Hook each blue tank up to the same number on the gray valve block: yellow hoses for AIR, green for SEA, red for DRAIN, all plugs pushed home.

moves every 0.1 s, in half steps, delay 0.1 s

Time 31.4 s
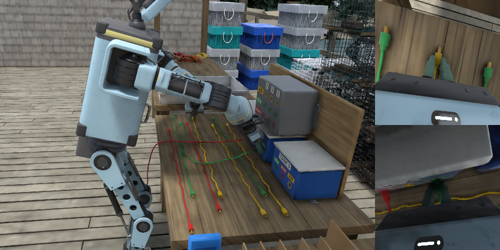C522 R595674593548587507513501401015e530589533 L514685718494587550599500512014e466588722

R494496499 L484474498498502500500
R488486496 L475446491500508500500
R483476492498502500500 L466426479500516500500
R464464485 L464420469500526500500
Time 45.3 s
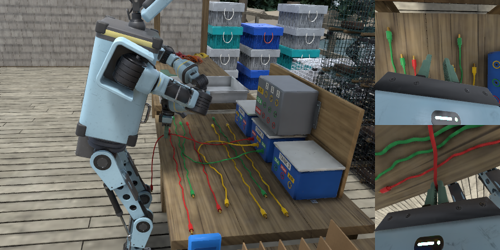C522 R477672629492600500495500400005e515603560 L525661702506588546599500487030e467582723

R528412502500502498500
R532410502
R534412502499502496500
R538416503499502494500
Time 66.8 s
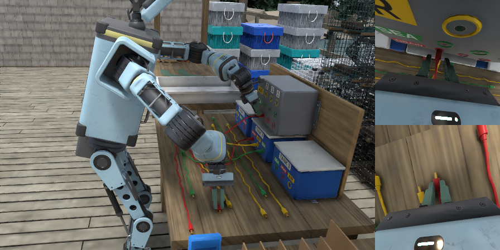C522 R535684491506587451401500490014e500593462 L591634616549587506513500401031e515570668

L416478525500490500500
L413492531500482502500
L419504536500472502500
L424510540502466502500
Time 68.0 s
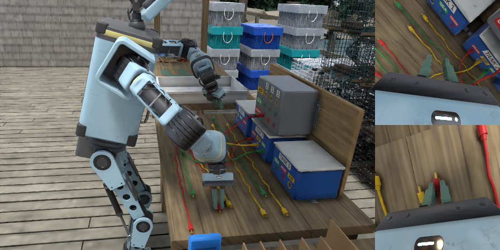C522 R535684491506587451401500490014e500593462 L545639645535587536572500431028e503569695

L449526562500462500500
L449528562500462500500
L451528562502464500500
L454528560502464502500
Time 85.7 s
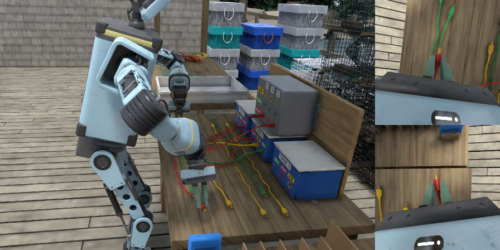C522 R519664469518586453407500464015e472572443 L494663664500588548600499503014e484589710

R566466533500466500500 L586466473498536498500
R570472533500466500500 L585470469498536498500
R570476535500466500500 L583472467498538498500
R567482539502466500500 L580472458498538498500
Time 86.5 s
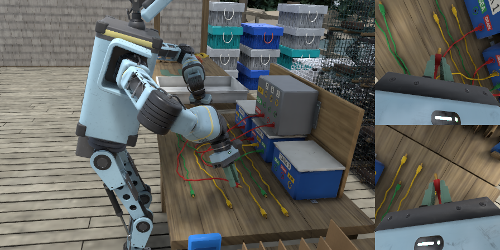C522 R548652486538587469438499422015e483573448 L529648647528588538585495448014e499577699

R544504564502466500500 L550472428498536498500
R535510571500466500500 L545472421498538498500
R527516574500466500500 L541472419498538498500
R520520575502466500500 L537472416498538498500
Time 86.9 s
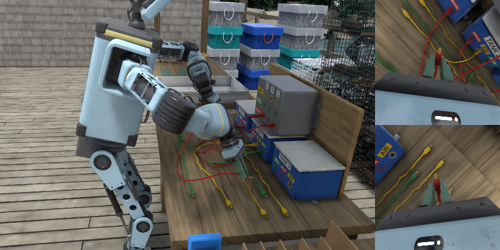C522 R558653500545587480461499408015e493576453 L541642631539588527567493426014e506572689

R516524577502466500500 L534474414498538498500
R519528573500466500500e542512534 L535476416498538498500
R525530568500466500500 L543478421496536497500
R536532563502466500500 L552484426496536497500
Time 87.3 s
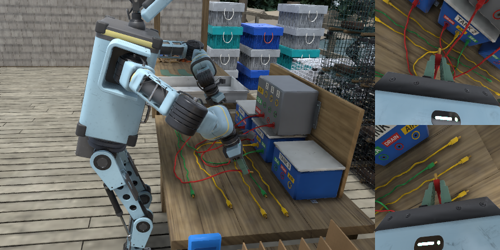C522 R563658517548587492486499401015e501579459 L549636612547587514542492410014e512569679

R543536556502466502500 L561488433498536498500
R557536542500472502500 L577496452498528498500
R569536531500482500500 L590504472498518498500
R578534522500490500500 L598514491498510500500
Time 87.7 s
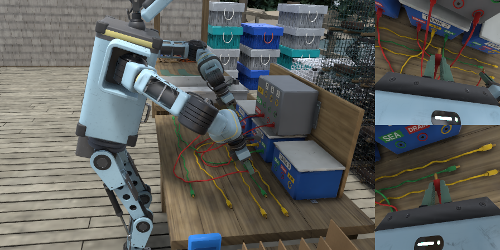C522 R573665529548588504510499401015e510583468 L563634598550587501518490402014e515568670

R581530517 L596516505
R571522513 L584514509
R557514510 L567510509
R540506505 L545508508
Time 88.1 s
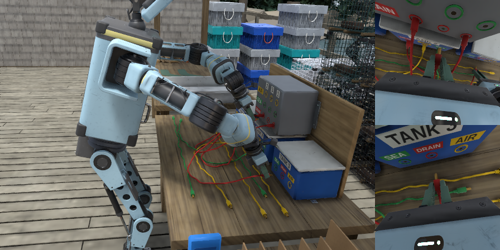C522 R590672534547588507515500401015e518587480 L584637597549587498514490401014e516571662

R522502503 L524506505
R510502501 L512502504
hold
hold
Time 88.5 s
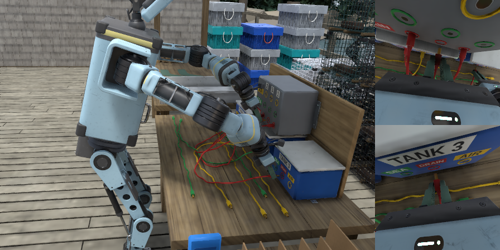C522 R596673535548588507515500401015e520588485 L591638598550587498514489402014e516572658

hold
hold
R506500501500502500500 L504500501
R512500504500504498500 L510500501
R514500504 L512502502500500502500
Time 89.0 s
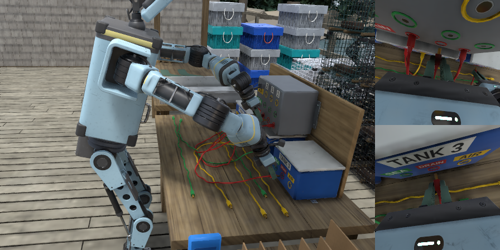C522 R597673535548587506514500401015e520588485 L592638598550587498514489402014e516572658

R514500502 L512502502
R514498502 L512500502
R514498502 L514500502
R514500502 L514500502
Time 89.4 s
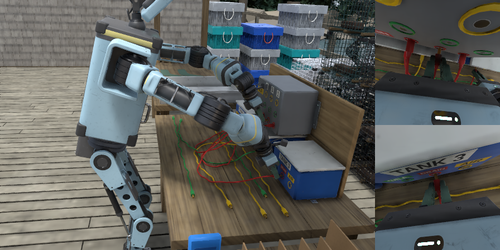C522 R600673535549587506513500401015e522588487 L594638599549587498514489402014e517573656

R516500502 L514500502
R520500503 L518500504
R526500503 L524500505
R530500502 L529500506
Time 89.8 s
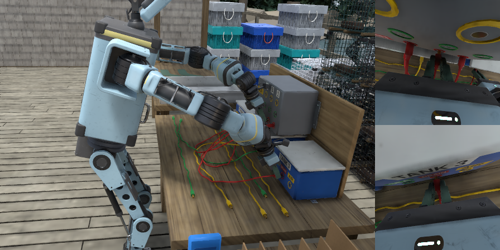C522 R602673536548588506513500401015e522589490 L596638599548588498514490402014e517574654

R534500504 L531500508
R542500505 L539500509
R548500506 L545500510501500494500
R548500506 L543500510
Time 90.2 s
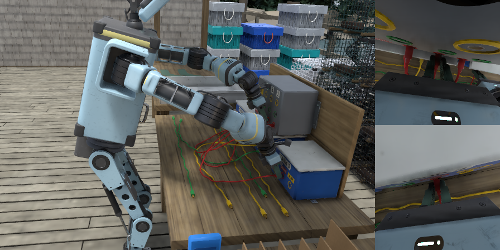C522 R602673536546589505513499401015e523589492 L598638599547588498514490402014e517575651

hold
R542498505
hold
hold
R526498503 L522500505
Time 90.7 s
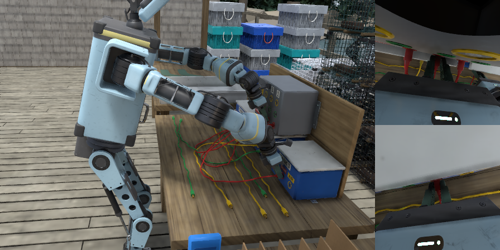C522 R603673536545589505513499401015e524589494 L598638599546589497513490401014e517575649

R512498502 L510500503
R502498500 L502500502
R496498501 L496500499
R496498501 L496500499
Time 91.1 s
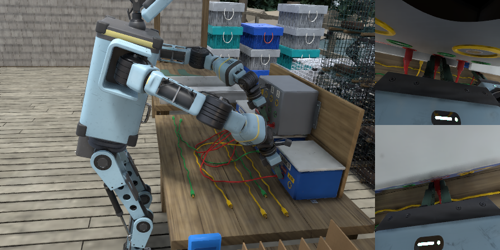C522 R603673536548588506513499401015e523589491 L598638599549587498513490401014e517574653

hold
hold
R496498501500500500516 L496500499500500500516
hold
hold
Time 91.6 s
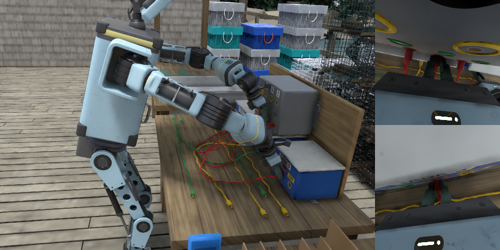C522 R603674536548587506513500401019e523589490 L598638599550587498514490401015e517574653

L498498502
R496494497 L496492501
R490484497 L488482502
R484474496500504500500e496478481 L465470507
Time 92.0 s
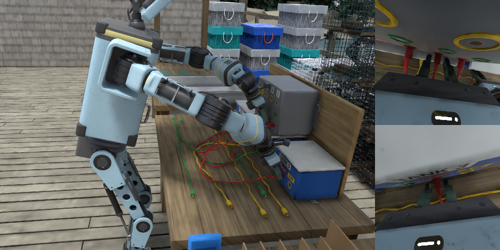C522 R602673536548587506513500401031e522589489 L597638599549587498513490401030e517573654

R478468495500510500500 L437462518
R478468495500516500497 L419468532500496500497
R481478493500524500500 L412486543500492502500
R485482492500528498500 L415500549502484502500
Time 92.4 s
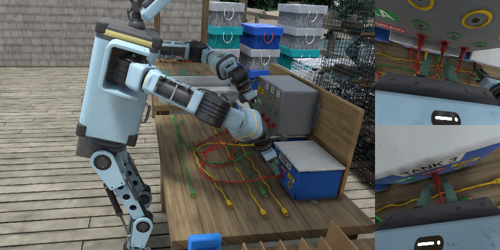C522 R598667535549587502506500400028e521584485 L585631603550587498515489402030e515567667

R487486492500528498500 L424506555502472502500
R485486492500530500500 L433512562502464502500
R483486492500530500500 L444516573501462504500
R483488492498530500500 L453520581503460504500
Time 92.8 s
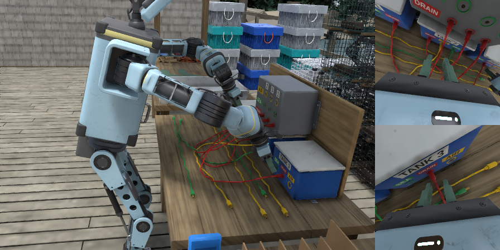C522 R594664533548587492484500401028e521584484 L568631615549587508533490406027e511566680

R481490491498530500500 L461522584504460503500
R481492491500528500500 L469522583502462502500
R481492489500528500500 L475522585502464502500
R481492489500528500500 L477524586504462503500e477504537
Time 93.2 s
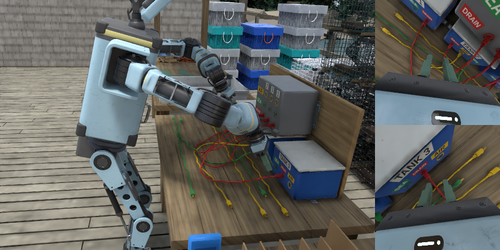C522 R590661531545587481462500408028e521584485 L559636633542588523559492420027e506568690

R481494489500528500500 L479524586504462503500
R479496487500530500500 L483524586502462502500
R480500485498530500500 L485526587501462504500
R482500485498530500500 L488524589502462502500
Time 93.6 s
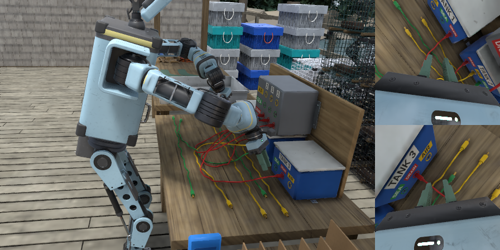C522 R586660528540587472442500418028e521584485 L555641652532588535580495440027e501569698

R484502484500528500500 L491524588502464502500
R486506480500528498500 L491524586502464502500
R489508478498530498500 L491524584504462503500
R492510481500528500500 L491526584504462503500
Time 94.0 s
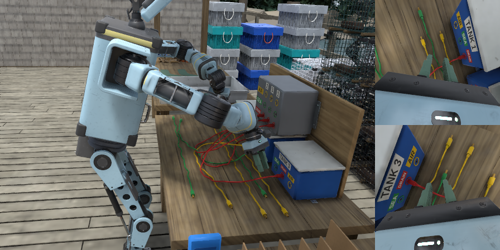C522 R582661524533587463425500433028e521586486 L552647672519588543594497465027e495572704

R494512481500528500500 L491528584502464502500
R494514481500530500500 L491528584502464502500
R496514483500530500500 L491532582502464502500
R500516486498528500500 L491534582502464500500
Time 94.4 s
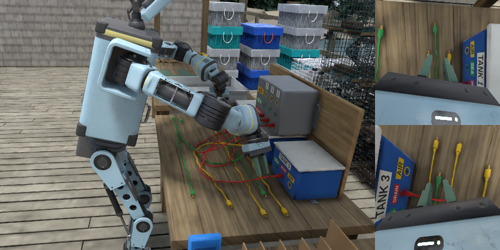C522 R580663520524587457412500452028e522588488 L550653691504587549600500493027e491575708

R500516488498528500500 L491538582502466500500
R501516490500528498500 L494546580502476500500
R501518492500528498500 L496554580
R505524493500522500500 L497556568e496520501
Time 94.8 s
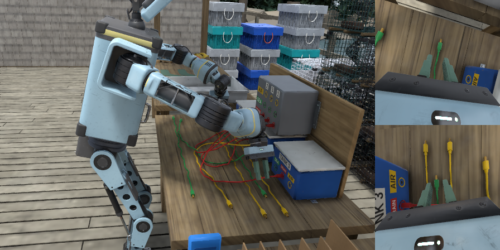C522 R580667517514587452404500473028e523591492 L548662709491587549598500517027e489580709

R513532496500510500500 L498554548
R515534496 L498548528
R510522499 L500532512
R506514501 L500518502
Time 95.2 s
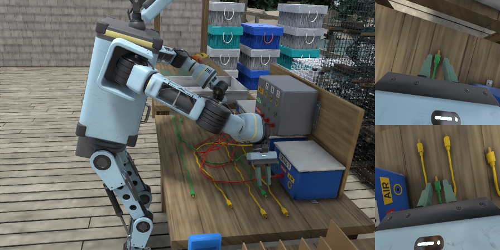C522 R582674516509587451401500483028e523595497 L548674720491587549598500518027e489585708

hold
hold
hold
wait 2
R500506500500502500500 L502506500
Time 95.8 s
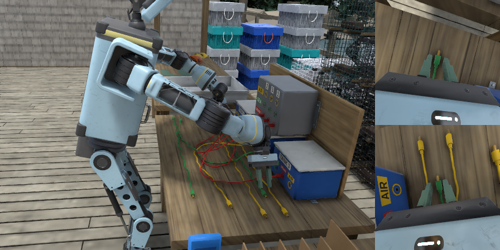C522 R583675516509587451402500483028e523596499 L547676721491587549598500518027e489586707

R500514502 L504514501
R499522504500502500500 L504522501498502500500
R500524502500502500500 L502526500498504500500
R498526502 L502528498
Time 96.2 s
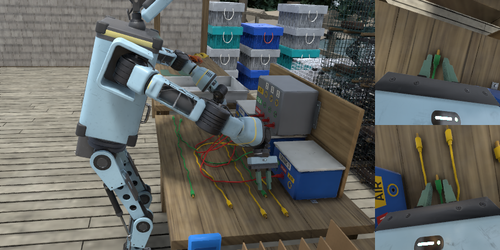C522 R583679517508587451401500484028e523597500 L548680721492587549599500517027e490588706

R498524500 L502526498
R500518500 L500520500
R502512500 L500512500
hold
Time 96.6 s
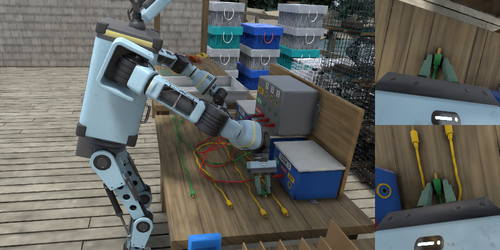C522 R583683517508587451401500484027e523600503 L548685721492587549599500516027e491591704

hold
hold
R500504500502500502473 L500500500500500500473
hold
R500504500500500500500
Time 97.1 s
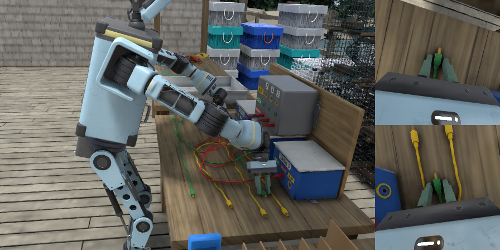C522 R583683517508587451401500485025e523600504 L548685721492587549599500516025e491592703

hold
hold
hold
R496490499 L502488498
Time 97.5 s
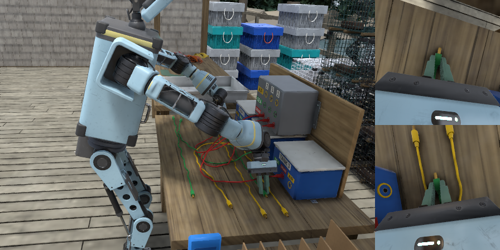C522 R583683517508587451401500485014e523600504 L548685721492587549599500516014e491592703

R496474503 L503472496500502500500
R499446508500492500500 L503458494500512500500
R496430514500482500500 L501456492500522500500
R494426517500474502500 L501458490500528500500
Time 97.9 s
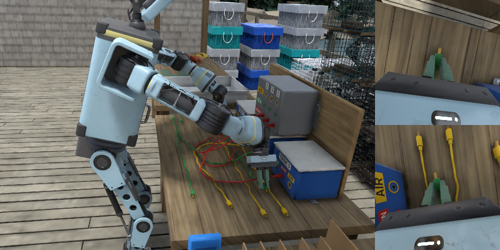C522 R583675518510587451402500480014e523597500 L549678720495587549600500509014e489588706

R491428523502468502500 L504460486500532502500
R488430529502466502500 L506460485500534502500
R484434532500466502500 L505460480500534500500
R481438538500466500500 L503462478500534500500
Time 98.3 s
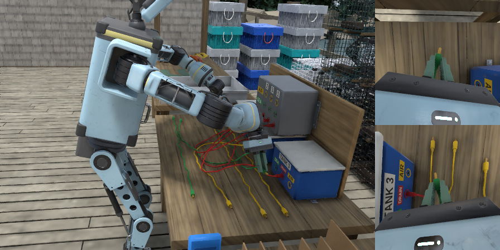C522 R580659524521587456410500456014e523588491 L550669717507587549599501485014e485581713

R478440544500464500500 L501464476500532500500
R476444547500464502500 L502466472500532500500
R473448549500466502500 L502470468500534500500
R475450551502466500500e504468497 L503474464498534500500
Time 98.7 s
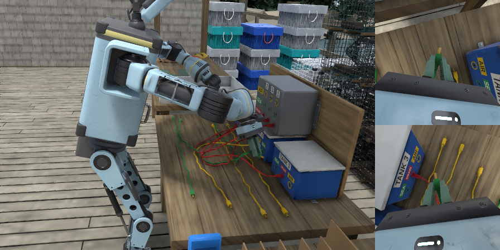C522 R575646533533587463425500433014e523581487 L550661711519587546592501460014e480576717

R475452553502466500500 L503478462500532500500
R474452557500464502500 L503480458500534502500
R474456557500464502500 L502486458500534502500e496484503
R476456561502466502500 L504490456500534500500
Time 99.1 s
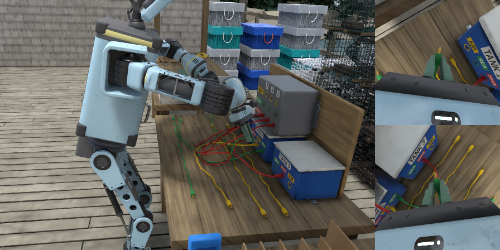C522 R569635545542587473446500416014e524575487 L551656702530587539578501437014e478573719

R476458561502466502500 L508494455500532500500
R476460563500464500500 L510504457498532500500
R477460566500464500500 L514510457498534500500
R483462568502466502500 L517520464500534500500
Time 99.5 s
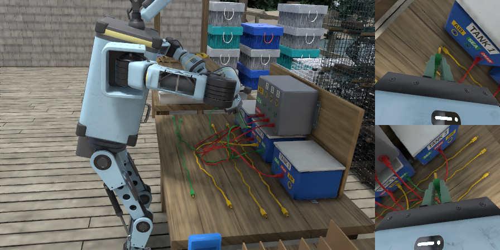C522 R563626559547587485471500404014e526570490 L552656692539587529560500420014e478572719

R493464570502466502500 L520526468500534500500
R515472569500464500500 L521532475500534500500
R536482563500464500500 L523534479500534500500
R557496546502470500500 L522536483500532500500
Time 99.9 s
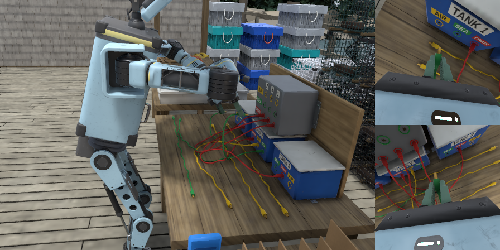C522 R564619574549587499498499400014e529566497 L557662685545587518537501407014e480574717

R574506532502474500500 L526536485500532500500
R586514521 L536540487500526500500
R588516518500496500500 L546542488498516500500
R577514512 L549536494500508500500
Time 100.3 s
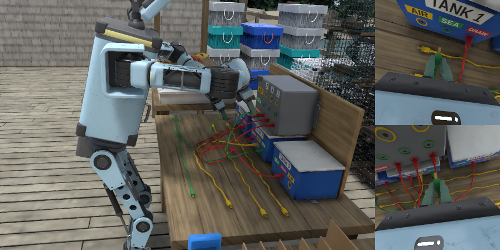C522 R581620581548587507513500401014e531567503 L564671682548587508516500401014e484577714

R561510508 L549524498500502500500e539510465
R544506504 L536512499
R526504503 L524504501
R512498502
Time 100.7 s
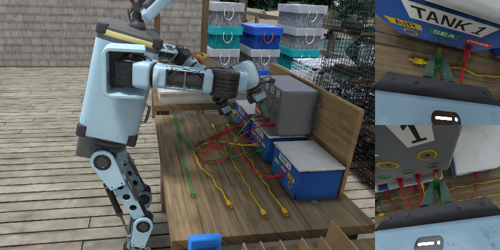C522 R593622583548587507514500401014e533569510 L573676681548587507514500401014e492580706

hold
hold
L500500500
hold
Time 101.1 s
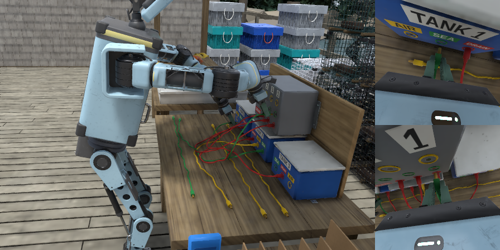C522 R594622584548587507514500401014e533569511 L574676682548587507514500401014e493581706

hold
hold
R504500501500500498500 L506500501
R510502501 L510498501500502502500
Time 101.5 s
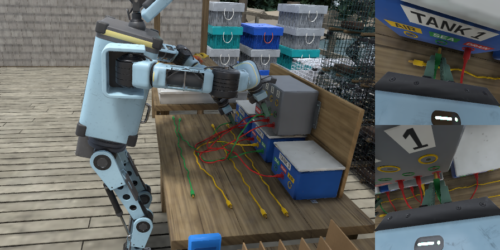C522 R594622584548587507514500401014e533569511 L574676682548587507514500401014e493581706

R514502502 L512498500
R514500502 L514500502
R512498502 L514500502
R512500502 L514500502
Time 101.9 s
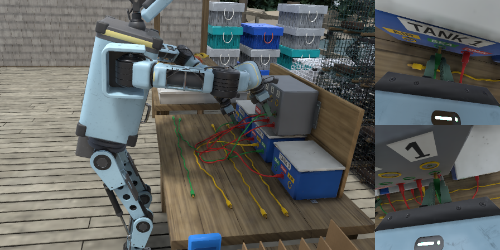C522 R597622584549587507514500401014e533569512 L577676682547588506513500401014e494581704

R514500502 L514500502
R516500502 L514500502
R520500503 L518498502
R524500501 L524498503
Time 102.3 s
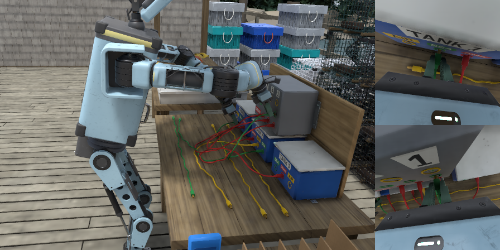C522 R599622584548587507514500401014e533569514 L579676682547588506513500401014e496581702

R526500501 L530498504
R534500502 L534498502
R540500503 L542498505
R544500504 L548498506
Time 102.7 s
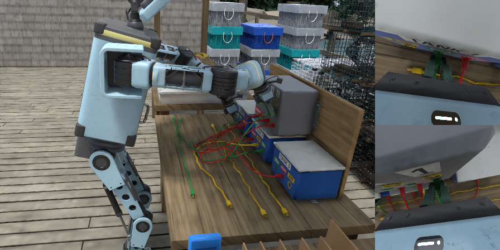C522 R600622585547588506514500401014e533569517 L580676683545589507513501401014e497582700

L548498506
hold
hold
hold
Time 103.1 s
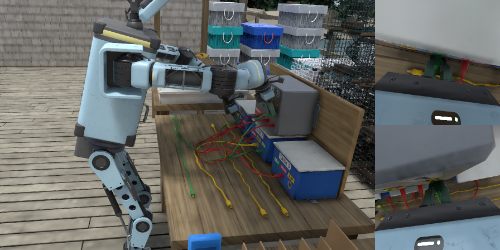C522 R601622585546589506513500401014e534569519 L581676683544590507513501401014e498583698

R522502501 L524498503
R510502499 L512498502
R500500500 L504498501
R496500499 L498498498
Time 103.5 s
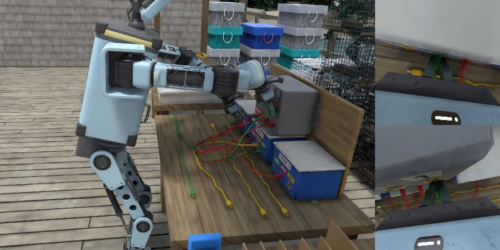C522 R601622585548588506513500401014e534569517 L581676683545589506513501401014e498582700

R496500499 L498498498
L498498498
hold
R494500499
hold
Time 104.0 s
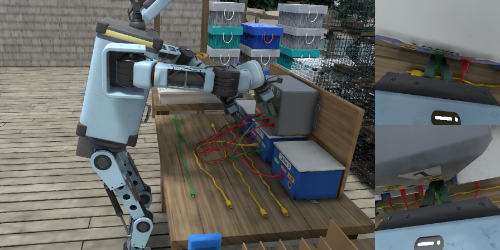C522 R601622585549587507513500401014e533569515 L581676683547588507513500401014e497582701

R494500499500500500516 L496498499500500498516
hold
hold
hold
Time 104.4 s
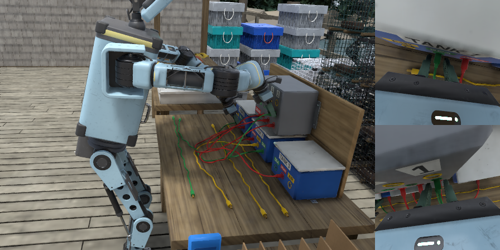C522 R600622585550587507513500401030e533569515 L581676683547588507513500401030e496582701

R500498500 L500498500
R492488497 L492488499
R479476493 L480476499
R454466484 L458462500
